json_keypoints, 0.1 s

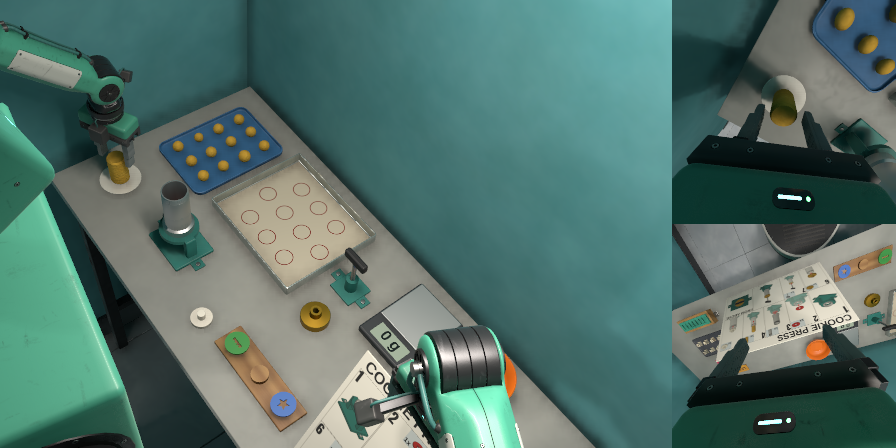R 459 -199 398, 0 0 -100, 0 100 0, 110. L 332 677 80, 0 0 -100, 58 -81 0, 56. Base. Camera 131 -398 1281, 35 48 -80, 87 -48 9
{"right": {"points": [458.9, -198.7, 517.7, 458.7, -263.8, 397.8, 458.7, -133.8, 397.7]}, "left": {"points": [332.5, 677.4, 200.1, 354.5, 646.3, 80.2, 310.5, 707.7, 80.0]}, "base": [0.0, 0.0, 0.000]}

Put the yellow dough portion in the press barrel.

{"right": {"points": [459.2, -199.2, 517.5, 459.1, -264.2, 397.5, 459.1, -134.2, 397.5]}, "left": {"points": [333.0, 676.4, 193.7, 354.8, 645.9, 73.6, 310.8, 707.3, 73.8]}, "base": [0.0, -0.1, 0.000]}
